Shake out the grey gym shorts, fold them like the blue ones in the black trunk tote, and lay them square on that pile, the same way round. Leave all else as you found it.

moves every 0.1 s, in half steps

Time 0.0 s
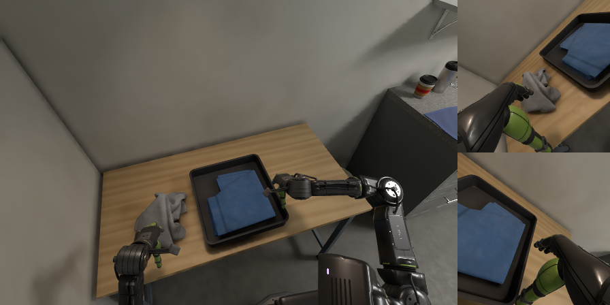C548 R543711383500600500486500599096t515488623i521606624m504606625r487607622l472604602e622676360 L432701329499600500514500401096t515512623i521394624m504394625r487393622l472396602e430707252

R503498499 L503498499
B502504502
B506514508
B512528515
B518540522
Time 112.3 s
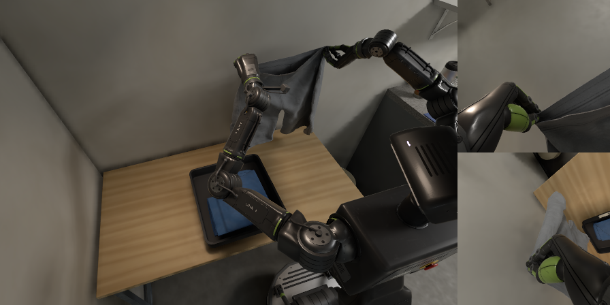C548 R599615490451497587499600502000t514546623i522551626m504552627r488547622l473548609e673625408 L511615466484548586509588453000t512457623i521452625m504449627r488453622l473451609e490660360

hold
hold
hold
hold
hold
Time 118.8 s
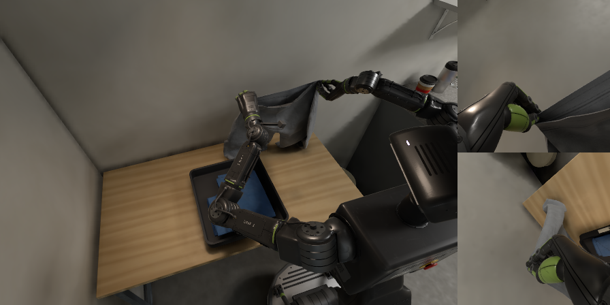C548 R600651484452503588502600498000t514546623i522551626m504551627r488547622l473548609e684641408 L513650459484547587508588454000t512457623i521452625m504449627r488453622l473451609e488685347

R514530459497498501500 L509530458e494526469
R514530459497498501500 L510528456e495524468
R514530459498500499500 L509528455500498500500e494522467
R512530457498500499500 L509528455e495522465
R512530457498498499500 L510530456e495522465
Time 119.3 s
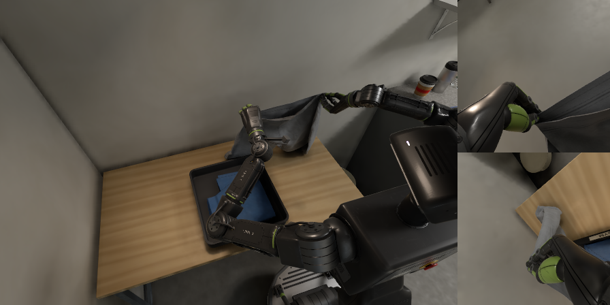C548 R603661473451505587503600495000t514546623i522551626m504551626r488547622l473548609e691645405 L516659448484547586509588453000t512457623i521452625m504449627r488453622l473451609e487692338

R514528459498498499500 L509526458
R514532461497500498500 L508528460
R512530465497500498500 L506528463
R511532466 L508530464
R511532466498498499500e521506487 L508530464
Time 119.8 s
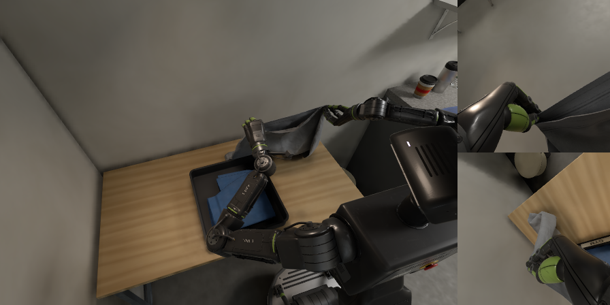C548 R606670463450508586504600493000t514546623i522551626m504551626r488547622l473548609e696648402 L519668438484547586509588453000t512457623i521452625m504449627r488453622l473451609e486697328

R512530465498498499500 L508528464
R512530465497498498500 L508528464e499510466
R511530466 L508528464498498499500
R512530467497498498500 L506530466
R514532466 L508530464
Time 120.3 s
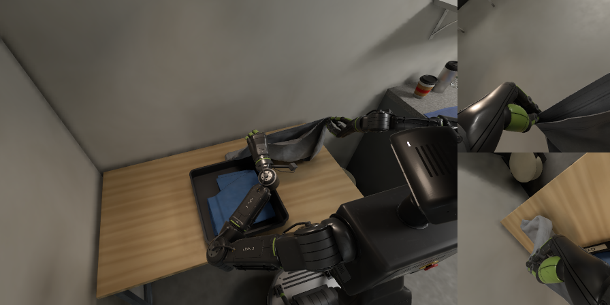C548 R608679454448511585506599491000t514546623i522551626m504551626r488547622l473548609e701650399 L521676429484548586509588453000t512457623i521452625m504449627r488453622l473451609e487701319

R512530465497498501500 L508528464
R512532465496498499500 L506528463
R512532465 L506528463497500501500
R511532466497500498500 L508528464
R511530466497498498500 L508528464e503502463
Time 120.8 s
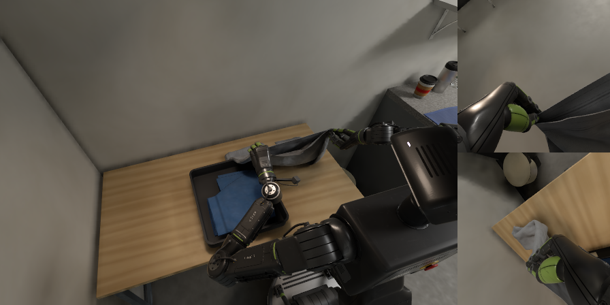C548 R611688444447514584507599488000t514546623i522551626m504551626r488547622l473548609e704654396 L524685420484549585509587451000t512457623i521452625m504449627r488453622l473451609e488704309

R512528467 L506528466e502502465
R511526469498498499500 L505524467e504502466
R510526471 L506522470e506504470
R510520475498500499500 L505518475500498500500e505502475
R509518480498500499500 L504516476e503502478
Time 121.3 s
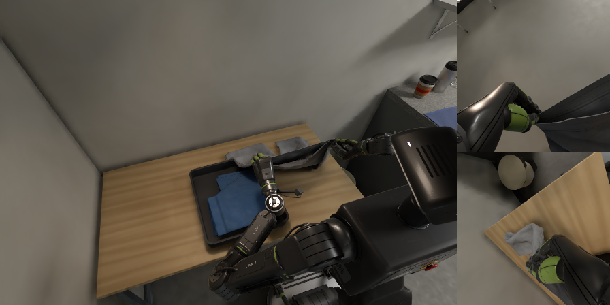C548 R613695437446516582509599487000t514546623i522551626m504551626r488547622l473548609e707657394 L526692412484549585509587451000t512457623i521452625m504449627r488453622l473451609e489704300

R507514483498500499500 L504512481
R506512485498500499500 L501510484
R506508487 L502508487
R506504492 L500504490
R503502495 L499502494
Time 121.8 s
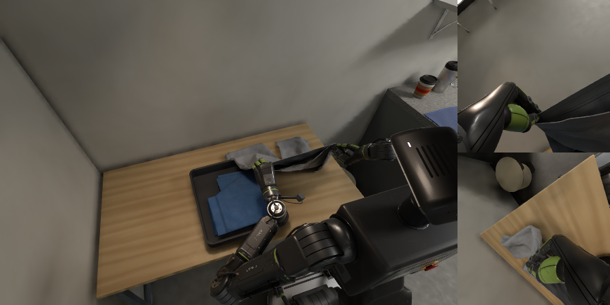C548 R614699433445517582509599486000t514546623i522551626m504551626r488547622l473548609e708658393 L527695409484550585509587451000t512457623i521452625m504449627r488453622l473451609e490705296

hold
hold
hold
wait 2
R502496501 B499500500
R501496503 L497496501 B498500500
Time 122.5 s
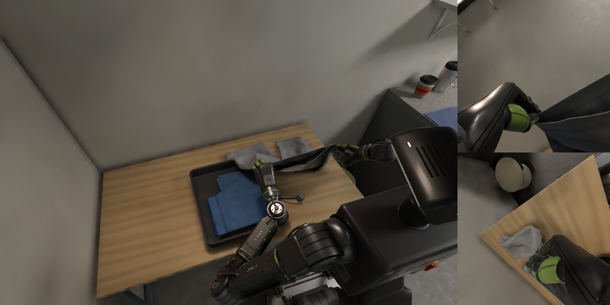C548 R614699433445517582509598485000t514546623i522551626m504551626r488547622l473548609e708658392 L527695408484550585509587451000t512457623i521452625m504449627r488453622l473451609e490705296

R501496506 L498496503500500500500 B497500500
R500496507 L496498507 B496500500
R499496509 L496498509 B495500500
R499496512500500500500 L496496509 B494500500
R498498513 L495498511 B493500500
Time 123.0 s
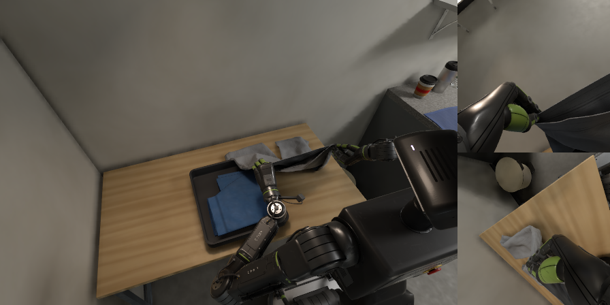C548 R614699433445517582510598485000t514546623i522551626m504551626r488547622l473548609e708658391 L527695408484550585509587451000t512457623i521452625m504449627r488453622l473451609e491705295

R497498515 L493498514 B492500500
R498496518 L493496517 B491500500
R498496521 L493496517 B490500500
R495496521 L492498519 B489500500
R495498521 L493498522 B488500500
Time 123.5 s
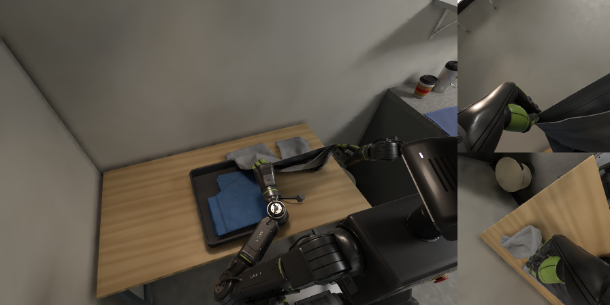C548 R614699433445517582509598485000t514546623i522551626m504551626r488547622l473548609e708658387 L527695408484550585509587451000t512457623i521452625m504449627r488453622l473451609e492706294

R496498524 L493496522 B488500500
R495496525 L491496523 B487500500
R494496527 L492498526 B486500500
R494498527 L491498528 B486500500
R495496528 L491496528 B485500500
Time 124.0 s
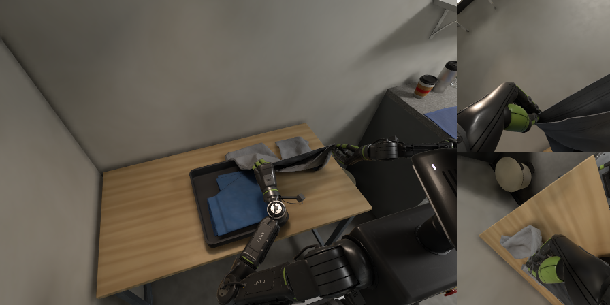C548 R614699433445517582510598485000t514546623i522551626m504551626r488547622l473548609e707658383 L527695409484550585509587451000t512457623i521452625m504449627r488453622l473451609e495708292

R494496530 L491496528e496496527 B485500500
R493496532 L490496529e498494528 B484500500
R493496532 L489496531e502498526 B484500500
R493496532 L491498530500500500500 B483500501
R493496532 L491498530 B483500501
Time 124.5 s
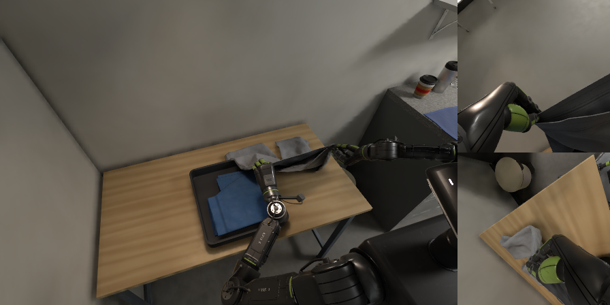C548 R614699433445517582510598485000t514546623i522551626m504551626r488547622l473548609e706658377 L527696408484550585510586451000t512457623i521452625m504449627r488453622l473451609e498707290

R492496533 L489496531 B483500500
R492496533 L489496531 B483500499
R492496533 L489496534 B483500500
R494496534 L490496532 B483500500
R492496533 L490496532 B483500500
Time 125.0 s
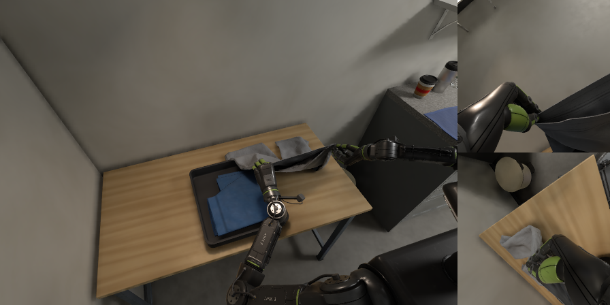C548 R614699433445517582510598485000t514546623i522551626m504551626r488547622l473548609e704658371 L527696408484550585509586451000t512457623i521452625m504449627r488453622l473451609e502708288

R493494532 L490496532 B483500500
R493494532 L490496532 B483500501
R493496532 L490496529 B483500500
R493496532 L490496529 B484500500
R493496529500500500500 L490496529e501492527 B484500500
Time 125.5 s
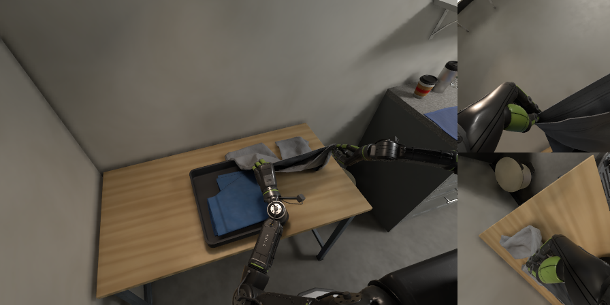C548 R614699433445517582510598486000t514546623i522551626m504551626r488547622l473548609e702658365 L527695408484550585510587451000t512457623i521452625m504449627r488453622l473451609e507708286

R493496529 L493496529 B485500500
R493496529 L492496526 B485500500
R494494527 L492496526 B486500500
R495494525 L492494526 B487500500
R493494524 L493494524 B487500500
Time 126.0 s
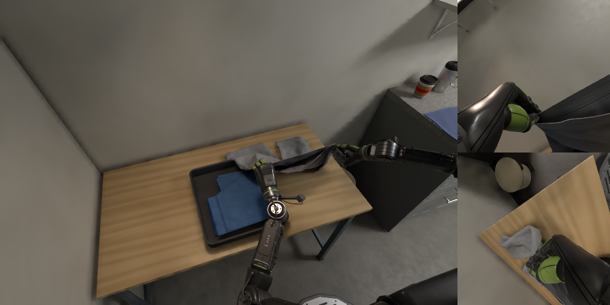C548 R614699433445518582510598485000t514546623i522551626m504551626r488547622l473548609e699658360 L527695408484550585510587451000t512457623i521452625m504449627r488453622l473451609e510706285

R494494523 L493496522 B488500500
R495494521 L492496519 B489500500
R496494519 L494496520 B490500500
R495496518 L495496518 B490500500
R496496517 L494494515 B491500500
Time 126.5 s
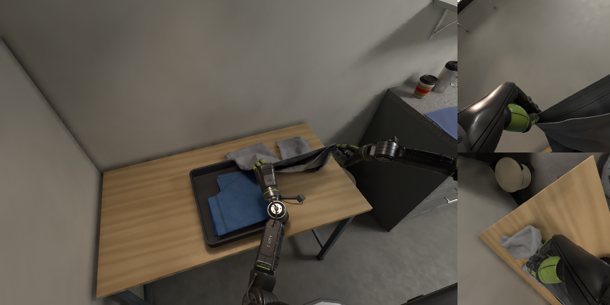C548 R614699433445518582510598485000t514546623i522551626m504551626r488547622l473548609e697658356 L527696408483550585510586451000t512457623i521452625m504449627r488453622l473451609e514706283

R498494513 L494494513 B492500500
R498494511 L495494511 B493500500
R498496511 L496496509 B494500500
R499496509 L497496508 B496500500
R498496506 L498496506 B497500500
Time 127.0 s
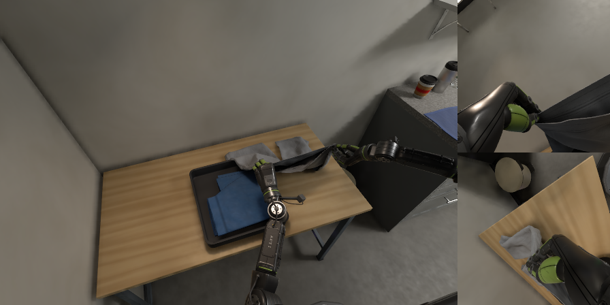C548 R614699433445518582510598485000t514546623i522551626m504551626r488547622l473548609e696658353 L527695408483550585510587451000t512457623i521452625m504449627r488453622l473451609e516706282

R499496504 L498496503 B497500500
L497496501
R501494498
hold
L500496500
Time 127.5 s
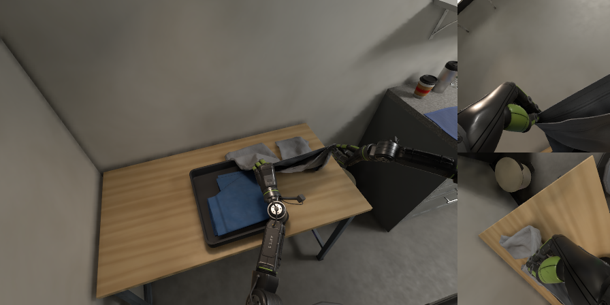C548 R614699433445517582510598485000t514546623i522551626m504551626r488547622l473548609e695658353 L527695408483550585510587451000t512457623i521452625m504449627r488453622l473451609e517705282

hold
hold
hold
R501496496
L499498497
R501498498
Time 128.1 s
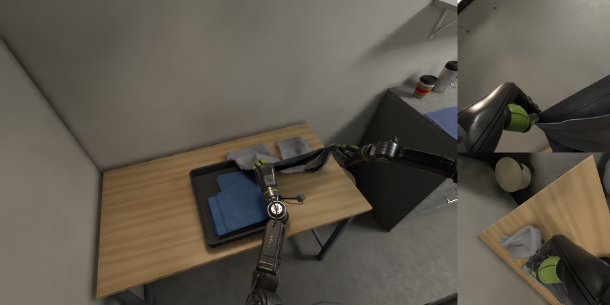C548 R614699433445517582510598486000t514546623i522551626m504551626r488547622l473548609e695658353 L527695408483550585510587451000t512457623i521452625m504449627r488453622l473451609e517705282

hold
R502500494 L502498494
R504502491 L502500489
R505506489 L503502488497500501500
R504508483 L503506485
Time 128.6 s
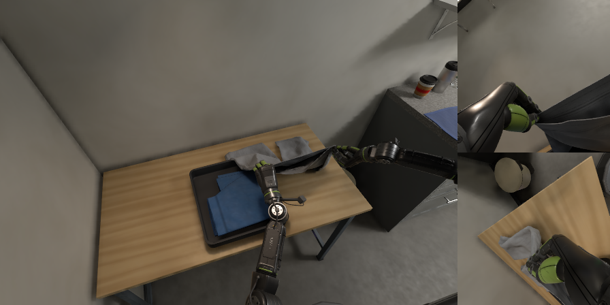C548 R615701431445517582510598486000t514546623i522551626m504551626r488547622l473548609e696658352 L527696407483551584509586450000t512457623i521452625m504449627r488453622l473451609e516706281

R506510480498500499500 L504506481498500499500
R509514477 L506510477498500499500
R508516474498502499500 L505510475497500501500
R509520470 L507514471496500499500
R510522468 L508516467496500499500
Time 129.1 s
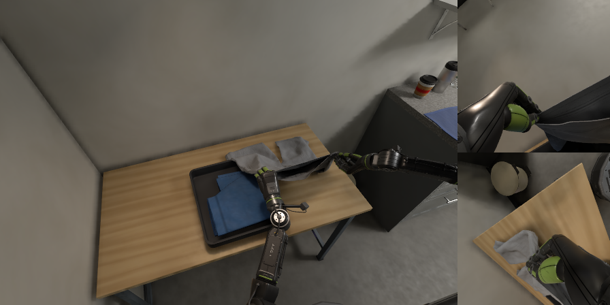C548 R616706425446519582511598484000t514546623i522551626m504551626r488547622l473548609e700660351 L529700400484554583510584447000t512457623i521452625m504449627r488453622l473451609e515707276

R511522466498502499500 L508518467496500499500
R512522465 L508516467496500499500
R511522466 L508516467496500499500
R511524466498500499500 L508516467496500499500e490500479
R511524466498502499500 L508516467496500499500e490498479
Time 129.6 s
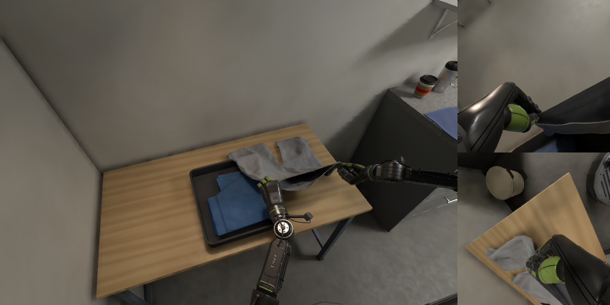C548 R619713416447521582511598483000t514546623i522551626m504551626r488547622l473548609e704663348 L532706392485557581511582444000t512457623i521452625m504448627r488453622l473451609e513709269

R511524466498502499500 L509516465496498499500
R512524465 L509516465496500499500
R512524465498502499500 L508518467496500499500
R511524466 L508516467496500499500
R511524466498502499500 L508516467496500499500
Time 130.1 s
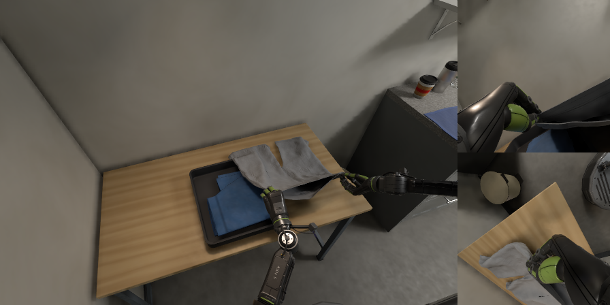C548 R622720407448522582512598481000t514546623i522551626m504551626r488547622l473548609e708667346 L535711383485561578511579440000t512457623i521452625m504448627r488453622l473451609e512710262

R511522466 L508516467494500498500
R512524465498500499500 L508516467494500498500
R512524465498500499500 L509518465494500501500
R511524466497502498500 L509518465494498501500e493498478
R511522466 L508516467494498498500
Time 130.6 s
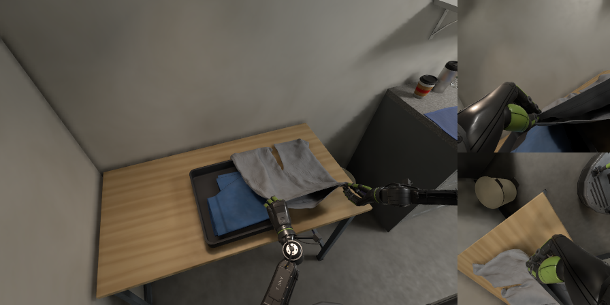C548 R624726398449524582513597479000t514546623i522551626m504551626r488547622l473548609e711670343 L537716374485565575512576436000t512457623i521452625m504448627r488453622l473451609e511710256

R510524463498500499500 L508518467494500498500
R512524465498500499500 L508516467493500500500
R511524466 L508516467493500500500
R511522466498500499500 L508516467494500498500
R512524465 L508518467494500498500
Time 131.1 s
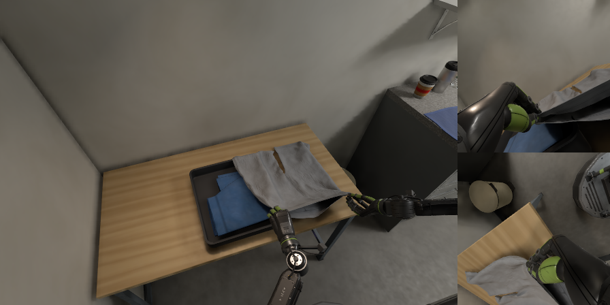C548 R627733389449526582514597478000t514546623i522551626m504551626r488547622l473548609e714673340 L540722366487569571513572432000t512457623i521452625m504448627r488453622l473451609e510710250

R511524466498500499500 L508516467493500500500
R509524465497500498500 L508516467493500500500
R511524466 L508518467493500500500
R512524465498502499500 L510518468494500498500e494494484
R512524465498502499500 L511516466494500498500
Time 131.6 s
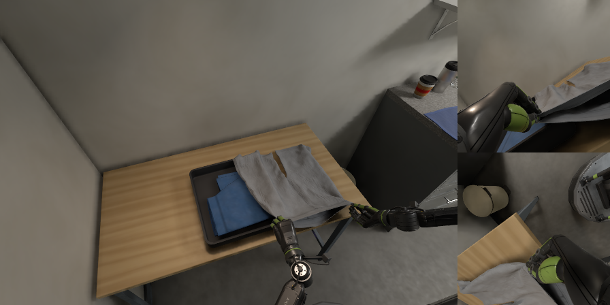C548 R629739381449528581515596476000t514546623i522551626m504551626r488547622l473548609e716677337 L542727358487573567514568428000t512457623i521452625m504448627r488453622l473451609e510709244

R510524463498500499500 L508516467491500499500
R511522466498500499500 L509516470491500499500
R510518471498500499500 L509516472
R508516474 L507512476496500499500
R506514477498500499500 L505510479496500499500
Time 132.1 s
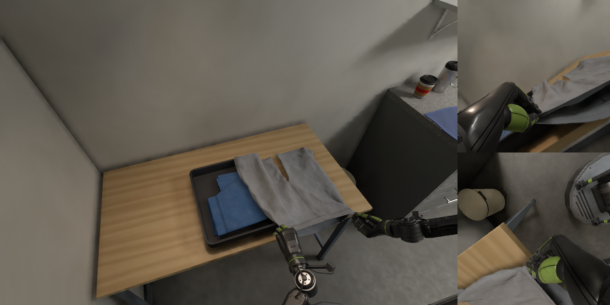C548 R632745373449529581516596475000t514546623i522551626m504551626r488547622l473548609e717680334 L545731351488577563515564424000t512457623i521451625m504448627r488453622l473451609e509708239

R505512482 L505508482496500499500
R505508486 L503506485
R505506489 L502504489497500501500
R503502492
L501498496
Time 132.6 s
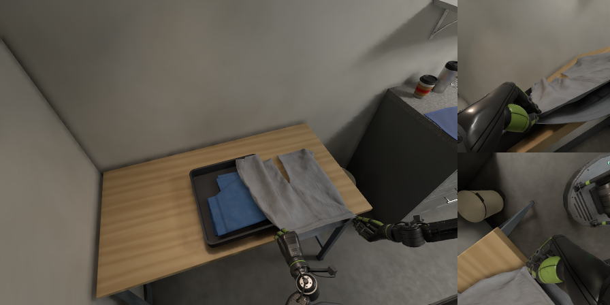C548 R633748370449530581516595475000t514546623i522551626m504551626r488547622l473548609e718681333 L546733348488579561515562423000t512457623i521451625m504448627r488453622l473451609e509708237

R501498498
L499498497
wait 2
R501500498498500499500t507538476i496473486
Rt506530483i497479490m501490494r500504500l499504500
R501498498t503506496i499497497m500503497r499511501l498513501
Rt501484502i500513500m500513500r499519500l499519501
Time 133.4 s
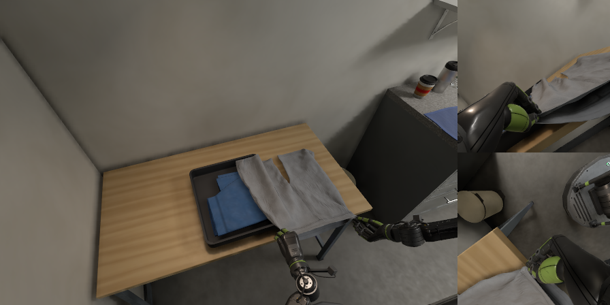C548 R633748370449531581517595474000t514546623i522551626m503552626r487551622l472553610e718681333 L546733348488579561515562423000t512457623i521451625m504448627r488453622l473451609e509708237

Rt501479502i501516500m501514500r500516500l500516500
Rt502478501i499517499m501514499r501511499
Rt500490500i499508499m500506499l501504499
Rt500498500i499502500
hold
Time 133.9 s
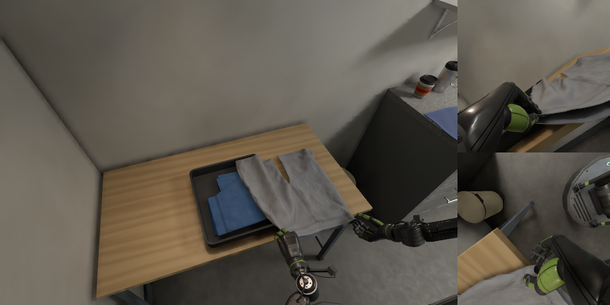C548 R633748370450531581517595474029t515525624i521568625m504568625r488568621l472569609e718681333 L546733348488579561515562423000t512457623i521451625m504448627r488453622l473451609e509708237

Rt500502500
Ri500499500
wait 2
R504496493
R506494487
R512492479
R515492474
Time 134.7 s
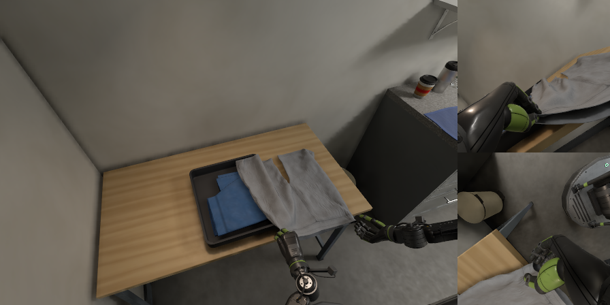C548 R634747367450531581517595474027t515526624i521567625m504568625r488568621l472570609e719681332 L546733348488579561515562423000t512457623i521451625m504448627r488453622l473451609e509708237

R517492471
R517490471
R517490471
R517492471
R514492476
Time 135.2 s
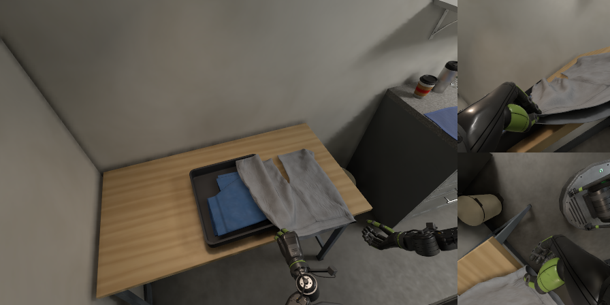C548 R639745360450531581517595474027t515526624i521567625m504568625r488568621l472570609e724679328 L546733348488579561515562423000t512457623i521451625m504448627r488453622l473451609e509708237

R511494481
R507496490
hold
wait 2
R499498497
hold
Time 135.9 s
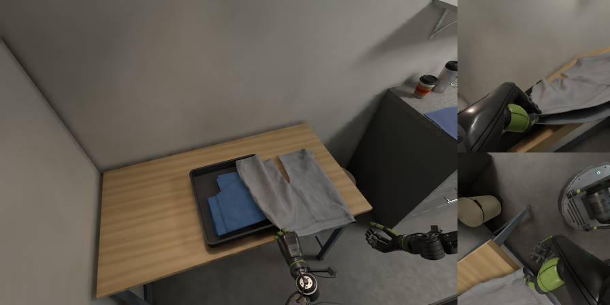C548 R640745357450531581517595474027t515526624i521567625m504568625r488568621l472570609e726679327 L546733348488579561515562423000t512457623i521451625m504448627r488453622l473451609e509708237

hold
R500498500t500495500i500505500m500505500r500506500l500506500
R502496501499502502500t500490500i500510500m500510500r500510500l500511500
R503492502498502503500r500509500
R506490502497502505500
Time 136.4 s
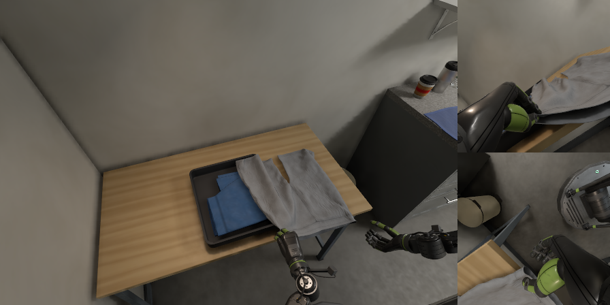C548 R641744358450531581515595472044t515517624i521577625m504577625r488577622l472580609e726678326 L546733348488579561515562423000t512457623i521451625m504448627r488453622l473451609e509708237

R508488503493502507500
R507486504492502509500
R508482506492502509500
R510478507490504510500
R513476509487504513500
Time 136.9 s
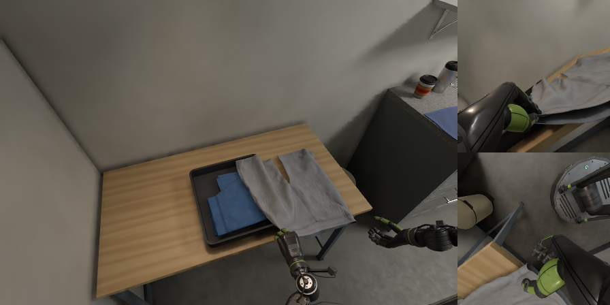C548 R643740359450534579505593464046t515516624i521577625m504578625r488578622l472580609e730673324 L546733348488579561515562423000t512457623i521451625m504448627r488453622l473451609e509708237

R513474509485504514500
R514472512484506516500
R515470513483506518500
R519468515482506519500
R519468515479508520500
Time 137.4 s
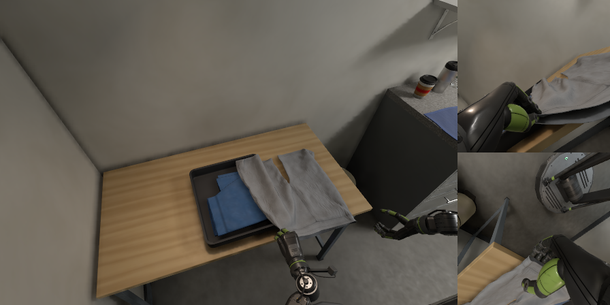C548 R648732363448538576488585449046t515516624i521577625m504578625r488578622l472580609e737663318 L546733348488579561515562423000t512457623i521451625m504448627r488453622l473451609e509708237

R518466517478508521500
R516466516478508521500
R516468516478508521500
R516468516478508521500
R516468516479508520500
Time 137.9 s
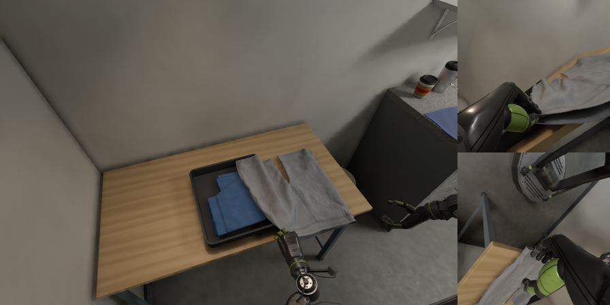C548 R652724368446543572468569435046t515516624i521577625m504578625r488578622l472580609e741657312 L546733348488579561515562423000t512457623i521451625m504448627r488453622l473451609e509708237

R513468516481508521500
R512470515478508521500
R509472516478506521500
R509472516480506523500
R509472516480508523500
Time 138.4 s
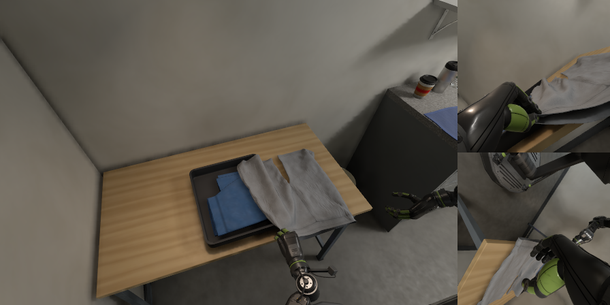C548 R655716373442545568452547426046t515516624i521577625m504578625r488578622l472580609e742655310 L546733348488579561515562423000t512457623i521451625m504448627r488453622l473451609e509708237

R509472516478508521500
R506472516478508521500
R504474515478508521500
R504476515479508520500
R502476516480510518500
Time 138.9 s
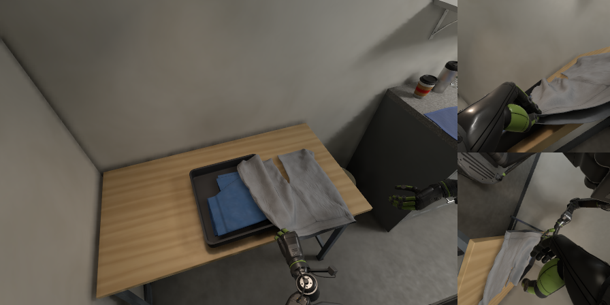C548 R657710377438547563439521424046t515516624i521577625m504578625r488578622l472580609e742655310 L546733348488579561514562423000t512457623i521451625m504448627r488453622l473451609e509708237

R500476514479514513500
R499476516478518507500
R497474515479520503500
R497474515480522501500
R497474515478522500500
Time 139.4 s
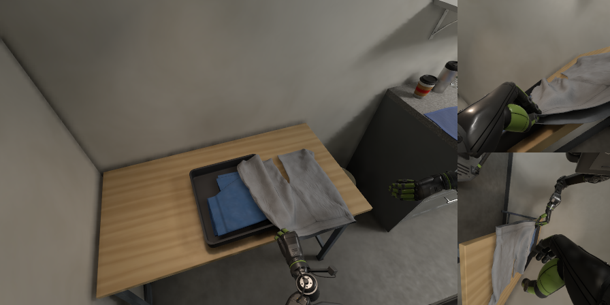C548 R657704382447557563425503434046t515516624i521577625m504578625r488578622l472580609e741655312 L546733348488579561515562423000t512457623i521451625m504448627r488453622l473451609e509708237

R497476515478522500500
R498476518478522500500
R498476518478522500500
R496476519480522501500
R495476518480522501500e495492514
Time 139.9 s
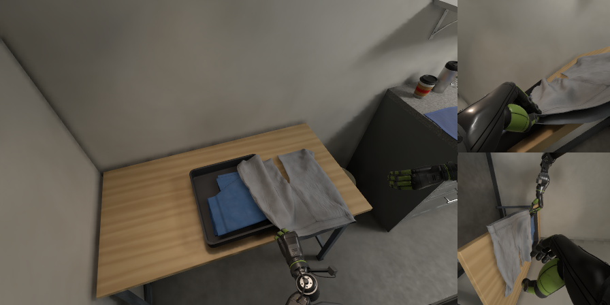C548 R657699387459569559413491451046t515516624i521577625m504578625r488578622l472580609e740655314 L546733348488579561515562423000t512457623i521451625m504448627r488453622l473451609e509708237

R495476518478522500500e494488515
R496478519477522501500
R495480518477522501500
R496478519478522500500
R496478519478520500500
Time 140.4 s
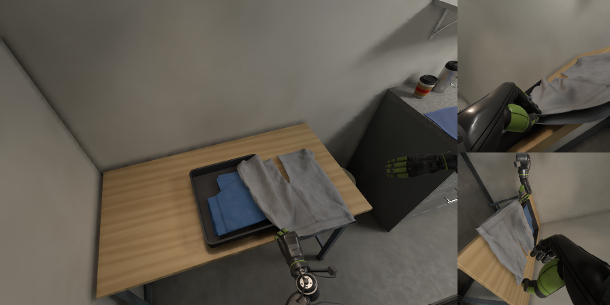C548 R656694393470581550405483472046t515516624i521577625m504578625r488578622l472580609e737652319 L546733348488579561515562423000t512457623i521451625m504448627r488453622l473451609e509708237

R494478520478522500500
R494480520478522500500
R495480521480522501500
R495480521480522501500
R494482523478522500500
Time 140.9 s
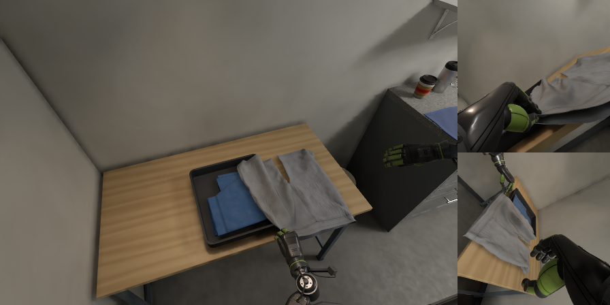C548 R656689399479590538402479496046t515516624i521577625m504578625r488578622l472580609e734650324 L546733348488579561515562423000t512457623i521451625m504448627r488453622l473451609e509708237

R494482523478522500500
R494482523477522501500
R493482522480520501500
R493484522480520501500
R494486520481520499500
